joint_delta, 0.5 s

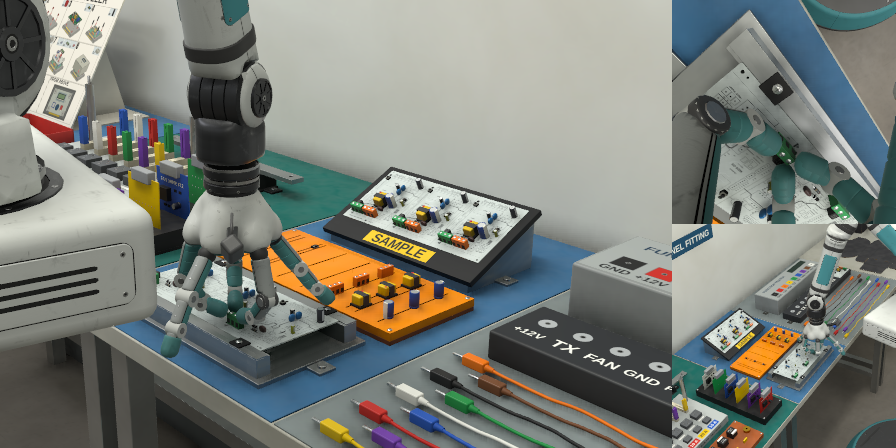R joints -35 35 129 1 16 -66, 375 221 24, 0 0 -100, -17 99 0, 17, tips 0 -17 132, 106 -35 135, 9 13 132, -10 13 133, -105 -35 136. Torso joints 736. Base. Camera -56 -691 488, 50 80 -33, 85 -52 1

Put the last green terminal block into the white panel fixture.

R500500500500500500502t500499500i500500500m500501500r500501500l499500499
